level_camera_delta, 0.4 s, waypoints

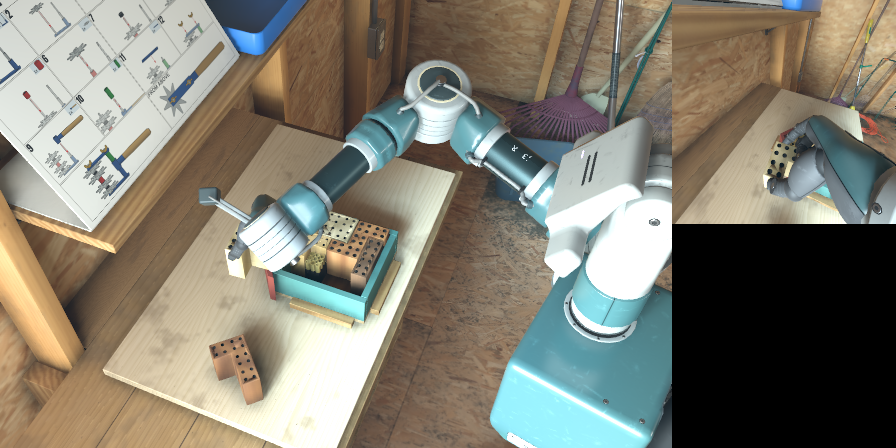R -158 885 741, -47 87 16, 32 0 95, 35, tips 15 11 124, 15 79 125, 7 45 63, -10 43 56, -22 42 51. Base. Camera 1077, 0 75 66, 100 1 0

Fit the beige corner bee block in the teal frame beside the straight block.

R551498498500450500485t502534493i504468491m500500500r500500500l501499501 B500500500
